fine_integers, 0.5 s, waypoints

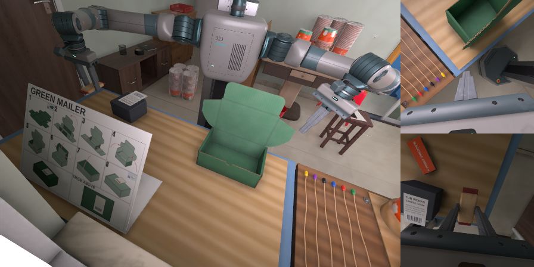R 371 -589 117, -11 2 -99, -19 -98 0, 45. L 478 328 175, 0 -24 -97, -72 -68 17, 0. Base. Camera 1070 -40 585, -74 -3 -67, -15 98 13
37064,-58908,11746,-31150,2989,1791,4542,47776,32817,17523,26875,-11335,1408,0,0,0,0

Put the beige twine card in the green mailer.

45656,-38447,13474,-31104,3218,1898,4327,47840,32879,17466,26866,-11333,1421,0,1,16,-2
